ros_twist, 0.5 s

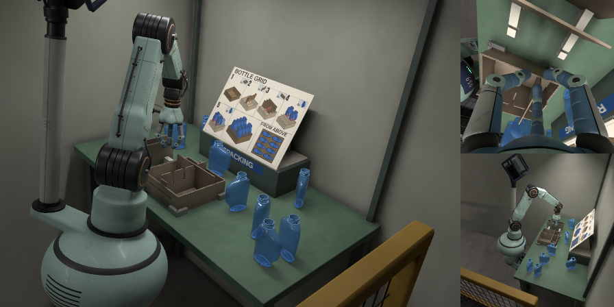R 407 151 131, -8 -1 -100, 88 -46 -7, 24, tips 0 -20 146, 17 10 146, -17 10 146. Base. Camera -808 -664 805, 82 38 -43, 46 -88 10

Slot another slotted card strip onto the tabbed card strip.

twist: {linear: {x: 0.098, y: 0.132, z: 0.006}, angular: {x: -0.02, y: -0.15, z: -0.69}}
gripper: {position: 0.024}
thumb: {thumb_x: 0.000, thumb_y: 0.000, thumb_z: 0.000}
index: {index_x: 0.000, index_y: 0.000, index_z: 0.000}
middle: {middle_x: 0.000, middle_y: 0.000, middle_z: 0.000}
cmd_vel: {linear: {x: 0.000, y: 0.000}, angular: {z: 0.000}}
